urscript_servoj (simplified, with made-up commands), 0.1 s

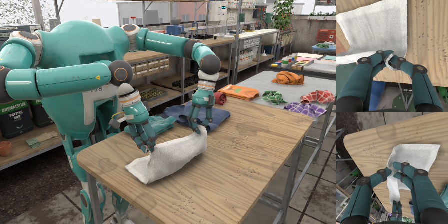R joints 77 48 -61 95 73 -78 -116, 546 -109 935, 27 16 -95, -96 8 -26, 0, tips 0 -7 144, 12 8 145, -12 8 145. L joints 79 46 -64 76 -89 76 119, 557 117 914, 5 -28 -96, 26 93 -26, 0, tips 0 5 142, 12 -5 145, -12 -8 145. Torso joints 482. Base. Camera 1024 -510 1317, -65 65 -39, 71 70 -1
right: servoj([1.3486, 0.8414, -1.0730, 1.6496, 1.2654, -1.3544, -2.0189])
right: rq_move(255)
right: set_thumb([0.000, -0.007, 0.144])
right: set_index([0.012, 0.008, 0.145])
right: set_middle([-0.012, 0.008, 0.145])
left: servoj([1.3735, 0.7944, -1.1112, 1.3340, -1.5514, 1.3271, 2.0855])
left: rq_move(255)
left: set_thumb([0.000, 0.005, 0.142])
left: set_index([0.012, -0.005, 0.145])
left: set_middle([-0.012, -0.008, 0.145])
set_torso([0.482])
set_base([0.000, 0.000, 0.0000])

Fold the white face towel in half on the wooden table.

right: servoj([1.3059, 0.8862, -1.0924, 1.8223, 1.1451, -1.3410, -1.8650])
right: set_thumb([0.000, 0.000, 0.140])
right: set_index([0.012, 0.003, 0.143])
right: set_middle([-0.012, 0.001, 0.143])
left: servoj([1.3089, 0.8587, -1.0820, 1.4469, -1.5305, 1.2785, 2.0897])
left: set_thumb([0.000, -0.012, 0.133])
left: set_index([0.012, 0.008, 0.137])
left: set_middle([-0.012, 0.008, 0.137])
